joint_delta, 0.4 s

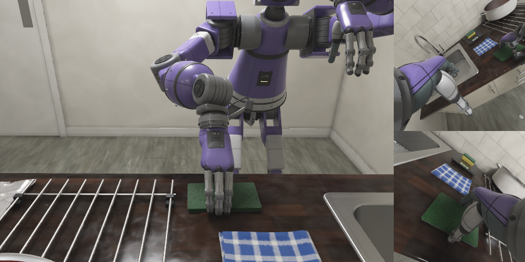R joints 97 35 -62 70 50 -64 32, 701 -219 14, 2 2 -100, 100 0 2, 89, tips 13 -5 125, 21 99 125, 4 100 126, -13 99 122. L joints 135 34 -76 108 75 -97 71, 515 68 250, 0 0 -100, -100 0 0, 96, tips 15 12 123, 21 -106 124, 4 -106 125, -13 -107 122. Torso joints 401. Camera 1239 -278 411, -91 1 -42, 1 100 1

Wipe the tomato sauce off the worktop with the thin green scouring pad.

R503439490506453471562496t501503501i500499501m500501500r500499500 L500500500499500500499500
